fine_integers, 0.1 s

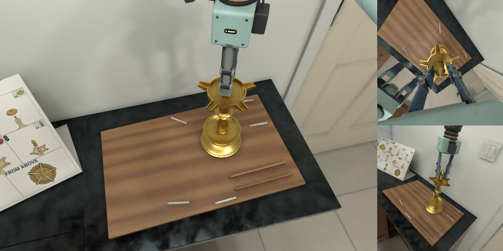R 563 4 268, 1 0 -100, 92 -39 1, 37. Base. Camera 206 119 657, 55 -4 -83, -14 -99 -5
56270,428,26836,26112,17381,122,3652,0,0,0

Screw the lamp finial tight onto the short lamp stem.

56269,328,26836,20942,23381,137,3653,-8,7,0
